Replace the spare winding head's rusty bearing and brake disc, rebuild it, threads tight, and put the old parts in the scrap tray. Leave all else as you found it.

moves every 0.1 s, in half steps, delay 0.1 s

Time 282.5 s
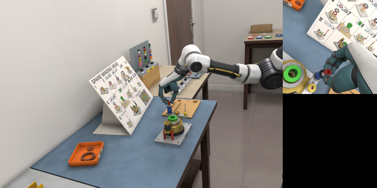C522 R514611493500600499415501552007t514537623i524559625m506558624r490542557l478541551e608588465

R499494496502612500500
R497496497502614500500
R497496497502612500500
R499494496502614498500
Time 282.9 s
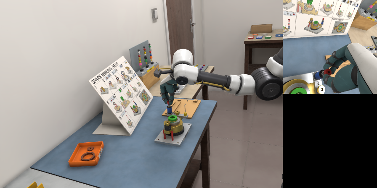C522 R513611493499600499478501597007t514537623i524559625m506558624r490542556l478542551e592585450

R500494498502612498500
R500494498502588498500
R502494498502546500500
hold
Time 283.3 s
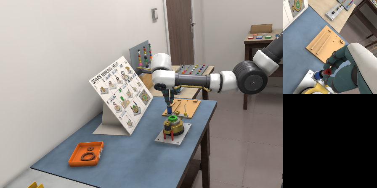C522 R513611493500600500544500590007t514537623i524559625m506558624r490542556l478542551e578575448

Rt503509497m500496498r500501500
Rt503507498i499496499m500497499
Rt502505498i499497499m500498499
R502494498500502500500t500502500i500499500m500499500
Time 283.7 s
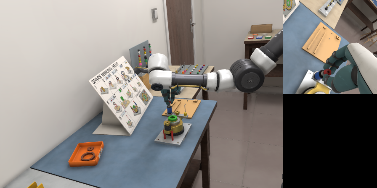C522 R513611493500600500546500589008t515536623i524559625m506558624r490543556l478542551e578575448

Rt499499500i500501500m500501500r500499500
Rt499497500i500503500m500503500
R502496498500492500500t500497500i500503500m500504500
R502496498500456500500m500503500
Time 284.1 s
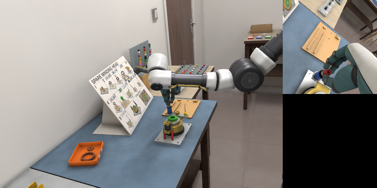C522 R513610493500600500546500589012t515534624i524562625m506560625r490542556l478542551e578575448

R504498499500418500500
R506498499500396500500
R504496499500394500500t500499500m500501500r500500501l500499501
R504496499500392502500t500498500i500501500m500502500r500499502l501497503
